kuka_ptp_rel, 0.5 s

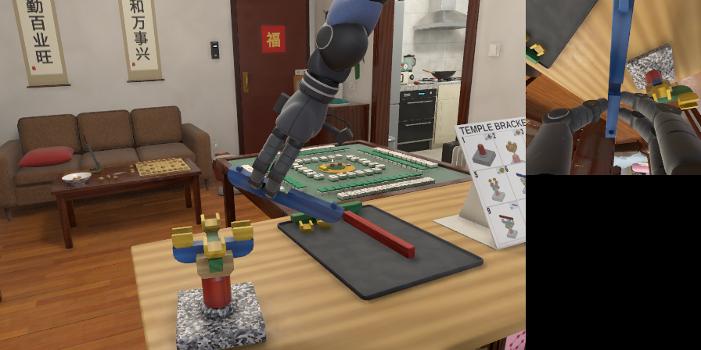R joints 112 12 -111 113 -50 -11 49, 710 205 225, 35 35 -87, -78 63 -6, 14, tips 0 -19 175, 15 18 177, -15 18 177. Torso joints 691. Base. Camera 61 411 430, 92 -28 -27, -30 -95 -4

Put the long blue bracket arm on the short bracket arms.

PTP_REL {A1 1.86, A2 -7.30, A3 1.89, A4 -10.12, A5 -1.61, A6 19.38, A7 -14.86}
GRIP(0.4)
